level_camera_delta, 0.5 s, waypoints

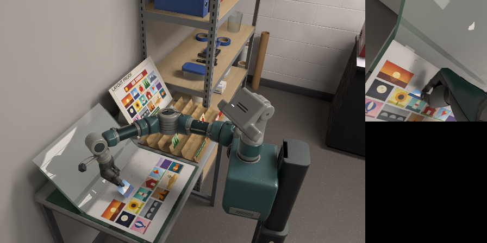R -233 1026 861, 72 63 -30, -51 77 39, 0, tips 15 40 125, 17 51 126, 6 44 66, -10 42 59, -22 40 54. Base. Camera 1084, 2 62 78, 100 -3 0

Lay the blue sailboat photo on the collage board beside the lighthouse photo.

R499518497500500501500t501505498i500496499m500500500r500500500l501500500 B500500500
